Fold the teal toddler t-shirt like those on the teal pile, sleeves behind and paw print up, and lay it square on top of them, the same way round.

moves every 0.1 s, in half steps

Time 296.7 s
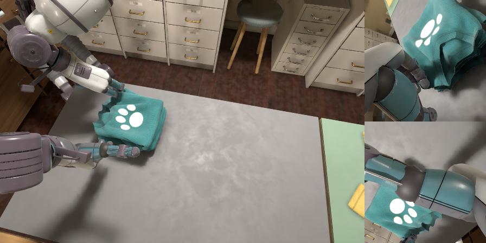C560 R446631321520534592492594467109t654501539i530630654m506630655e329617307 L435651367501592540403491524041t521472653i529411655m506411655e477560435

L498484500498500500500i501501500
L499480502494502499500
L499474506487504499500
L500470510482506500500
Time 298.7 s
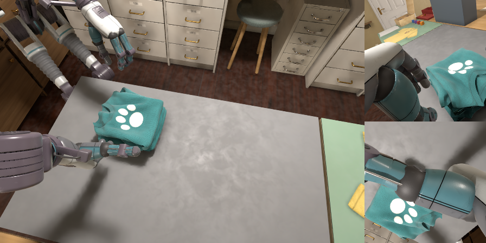C560 R446631321520534592492594467109t654501539i530630653m506630655e329616307 L446634381506595469413521546041t521472653i530412655m506411655e501562486

L500500498500500500500
L500500500
L502502501
R500504498 L504512507502498508500
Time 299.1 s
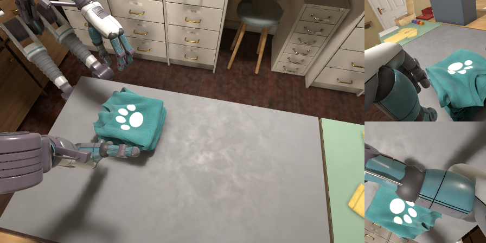C560 R446631321520534592492594467109t654501539i530630654m506630655e329616307 L446634381506595469413520546041t521472653i530412655m506411655e501562486

R497510495 L507524511506496515500
R494514493 L510530514507496519500
R495512495 L511530512507496519500
R497512497 L509530510506498517500e510524526
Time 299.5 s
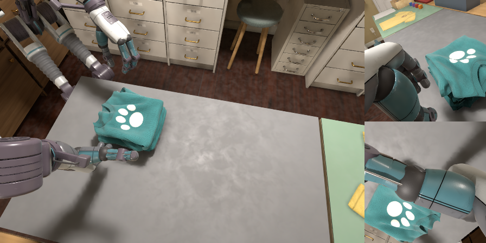C560 R445633320520534592492594467109t654501539i530630654m506630655e328617307 L447640384494596474410506544041t521472653i530412655m506411655e504568491

R497510497 L508528508505498513500e507518519
R495512497 L506528507503498512500e506520515
R496510499 L505528503502498510500e507520511
R496512501 L502530500502498510500
